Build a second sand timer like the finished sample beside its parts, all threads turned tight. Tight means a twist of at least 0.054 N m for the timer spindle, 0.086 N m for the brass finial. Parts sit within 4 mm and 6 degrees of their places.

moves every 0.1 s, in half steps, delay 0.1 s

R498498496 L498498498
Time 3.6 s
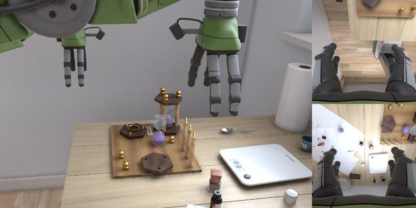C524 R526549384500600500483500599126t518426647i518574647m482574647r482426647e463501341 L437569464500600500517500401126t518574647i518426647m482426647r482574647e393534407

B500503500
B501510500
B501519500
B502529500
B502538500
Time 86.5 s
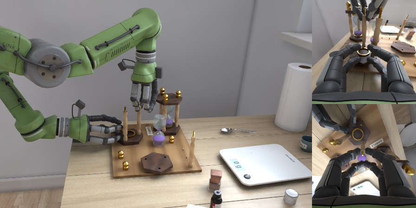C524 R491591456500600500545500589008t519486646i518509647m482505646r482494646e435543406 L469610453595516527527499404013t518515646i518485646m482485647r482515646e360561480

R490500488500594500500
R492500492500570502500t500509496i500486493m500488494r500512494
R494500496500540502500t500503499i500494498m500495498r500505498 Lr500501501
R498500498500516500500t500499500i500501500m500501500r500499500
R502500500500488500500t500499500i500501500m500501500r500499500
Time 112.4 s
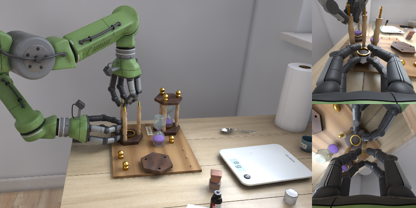C524 R475591465500600500417500555009t518488646i518513646m482507647r482495647e426539407 L469610452595516527527499404013t518515646i518485646m482485647r482514647e360561480

R492502504500438500500t500498500i500501499m500502499r500498499e494488498 Lm500498501r500502501e498502500
R488502502500412500500t500497500i500503499m500503499r500497499e490486496
R484500501500396500500t500495500i500505500m500509500r500490500e488488494 Le500498498
R484500499500392500500t500497500r500490500
R484502495500390500500i500502500
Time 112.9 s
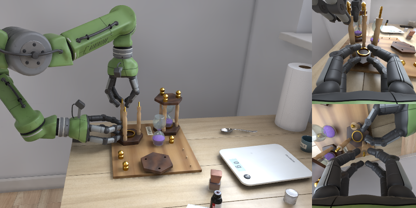C524 R473591465500600500400500496017t518484646i518517646m482511646r482490646e424536406 L469610453595516527527499404013t518515646i518485646m482485647r482515647e360561480

R486500492500390500500r500496500
R490500490500392500500i500499500
R492500486500392500500m500501500
R493500484500392500500
R497500484500390500500
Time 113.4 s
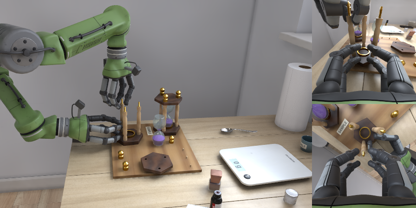C524 R469591463500600500460500409020t518482646i518518646m482518647r482482646e420534403 L469610453595516527527499404013t518515646i518485646m482485647r482515647e360561480

R501500484500390502500
R503500484500392502500i500501500 Lm500497501
R506502486500408500500t500504500i500496500m500495500r500505500 Lr500501500
R506502490500430500500
R504500494500456500500t500504500m500495500
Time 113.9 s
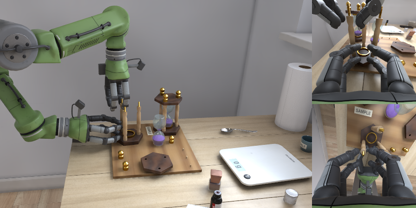C524 R469591459500600500544500410019t518483646i518518646m482517647r482483646e420532400 L469610452595516527527499404013t518515646i518485646m482485647r482515647e360561480

Rt500504500i500496500m500495500r500505500
Rt500499500i500496500m500495500r500505500
Ri500496500m500495500r500505500e500492500 Le498502500
Ri500501500m500495500r500505500
Rm500495500r500505500
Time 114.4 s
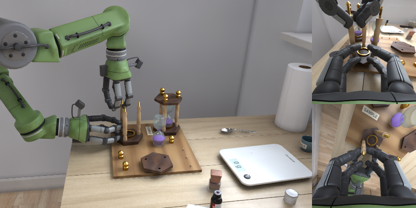C524 R469591458500600500560500420011t518485647i518512647m482510647r482491647e420531400 L469610452595516527527499404013t518515646i518485646m482485647r482515647e360561480

Rt500503499i500496498m500497498r500503498
Rt500507497i500489496m500491495r500509495
Rt500511496i500483493m500485492r500514492
Rt500511496i500483493r500515493
R500500502500512500500r500514493
R498500504500532500500m500486493
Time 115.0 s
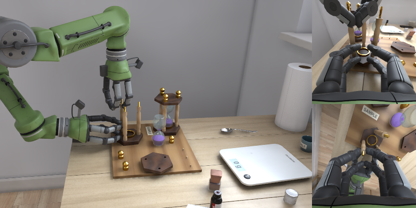C524 R469591458500600500557500418008t518487646i518510646m482506645r482495645e420530400 L469610452595517527527499404013t518515646i518485646m482485647r482515647e360561480

R496500508500560500500
R496500512500588500500
R499502516500604500500
R501502518500608500500
R505500518500608500500
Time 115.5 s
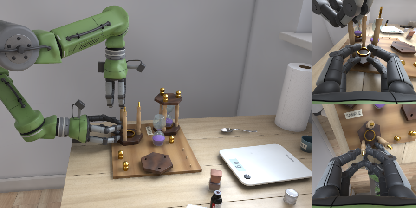C524 R468591461500600500492500400008t518487646i518511646m482505645r482495645e420533402 L469610452595516527527499404013t518515646i518485646m482485647r482515646e360561480

R507500516500608500500
R510502514500608500500
R514502512500608500500
R516500509502608500500
R518500505502608500500 Lm500498501
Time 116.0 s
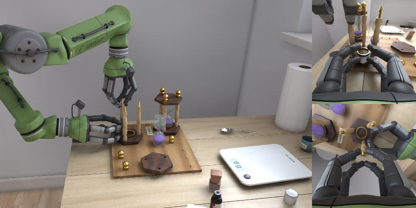C524 R470591465500600500411500454008t518487646i518511646m482505645r482495645e423536405 L469610453595516527527499404013t518515646i518485646m482484647r482515646e360561480

R518500501500606500500
R518500499500606500500
R516502497500592500500
R512502496500570500500i500485493 Lr500502501
R508500496500544500500t500504498i500492497m500493497r500506497 Lm500499501
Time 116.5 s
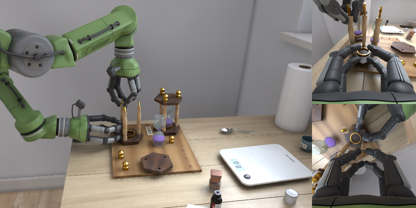C524 R475591465500600500412500547008t518487646i518511646m482505645r482495645e426538407 L469610453595516527527499404013t518515646i518485646m482484647r482515646e360561480

R506500498500522500500t500499500i500500501m500500501r500500501
R502502500500494500500i500501500m500501500r500499500
R498502500500468500500t500499500i500502500m500502500r500499500
R492502502500438500500t500498500i500502499m500502499r500498499
R486500502500412500500t500497500i500503499m500503499r500497499
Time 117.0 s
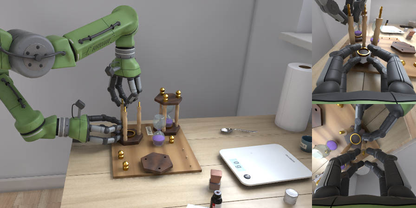C524 R475591465500600500409500541012t518485646i518513647m482508646r482492646e426538407 L469610453595516527527499404013t518515646i518485646m482485647r482515647e360561480

R484500501500396500500t500496500i500504500m500509500r500491500
R484502497500392500500t500498500m500509501r500491501
R486500494500392500500
R486500492500390502500
R488500490500390502500
